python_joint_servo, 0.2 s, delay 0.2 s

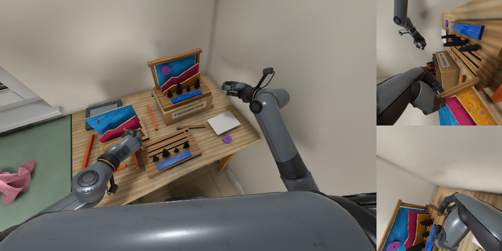R joints -2 28 -4 124 43 -54 101, 583 -191 219, 42 90 -15, 71 -43 -56, 11, tips 18 27 107, 26 66 109, 6 44 75, -13 40 67. L joints -36 68 -25 136 -64 -25 39, 398 209 144, 82 29 -50, -40 91 -13, 8, tips 17 -36 123, 25 -60 124, 6 -60 124, -14 -43 56. Torso joints 637. Base. Head -4 57. Camera 119 -5 638, 54 -4 -84, -8 -100 0
right.servo_j([-0.040, 0.491, -0.077, 2.161, 0.758, -0.938, 1.768])
right.gripper.move(0.011)
right.move_thumb(0.018, 0.027, 0.107)
right.move_index(0.026, 0.066, 0.109)
right.move_middle(0.006, 0.044, 0.075)
right.move_ring(-0.013, 0.040, 0.067)
left.servo_j([-0.621, 1.181, -0.435, 2.374, -1.109, -0.429, 0.686])
left.gripper.move(0.008)
left.move_thumb(0.017, -0.036, 0.123)
left.move_index(0.025, -0.060, 0.124)
left.move_middle(0.006, -0.060, 0.124)
left.move_ring(-0.014, -0.043, 0.056)
torso.move(0.637)
base.move(0.000, 0.000, 0.000)
head.move(-0.076, 1.003)

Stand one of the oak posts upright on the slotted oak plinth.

right.servo_j([-0.041, 0.491, -0.077, 2.159, 0.760, -0.936, 1.766])
right.gripper.move(0.012)
right.move_middle(0.006, 0.044, 0.074)
left.servo_j([-0.626, 1.206, -0.409, 2.351, -1.223, -0.351, 0.735])
left.gripper.move(0.000)
left.move_thumb(0.020, -0.059, 0.114)
left.move_index(0.024, -0.048, 0.119)
left.move_middle(0.006, -0.050, 0.119)
left.move_ring(-0.013, -0.043, 0.056)
